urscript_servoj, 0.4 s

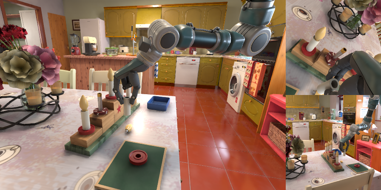R joints -9 25 -22 112 -6 -65 44, 421 -165 136, 0 1 -100, 98 -20 0, 15, tips 15 30 124, 25 59 125, 6 61 125, -10 43 56, -22 42 51. Torso joints 915. Base. Camera 314 284 297, 12 -95 -30, -99 -13 2
servoj([-0.1616, 0.4324, -0.3772, 1.9480, -0.0991, -1.1292, 0.7724])
rq_move(215)
set_thumb([0.015, 0.030, 0.124])
set_index([0.025, 0.059, 0.125])
set_middle([0.006, 0.061, 0.125])
set_ring([-0.010, 0.043, 0.056])
set_little([-0.022, 0.042, 0.051])
set_torso([0.915])
set_base([0.000, 0.000, 0.0000])

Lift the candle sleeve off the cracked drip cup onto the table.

servoj([-0.2305, 0.3940, -0.4113, 1.7948, -0.2170, -0.9409, 0.8558])
rq_move(255)
set_thumb([0.017, 0.042, 0.121])
set_index([0.023, 0.051, 0.123])
set_middle([0.006, 0.057, 0.123])
set_base([0.000, 0.000, 0.0002])
